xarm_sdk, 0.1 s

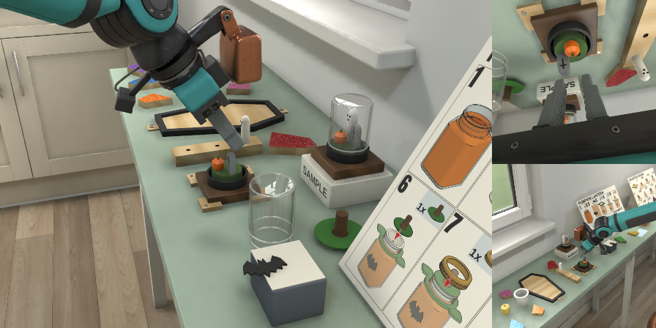R 670 -117 89, 46 -28 -84, 52 85 0, 22. Camera 170 -530 392, 70 54 -47, 61 -79 0
arm.set_servo_cartesian([670.2, -117.2, 88.8, 179.8, 32.4, 148.6])
arm.set_gripper_position(168)

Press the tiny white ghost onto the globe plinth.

arm.set_servo_cartesian([720.4, -90.4, 104.2, 179.8, 32.6, 159.8])
arm.set_gripper_position(214)
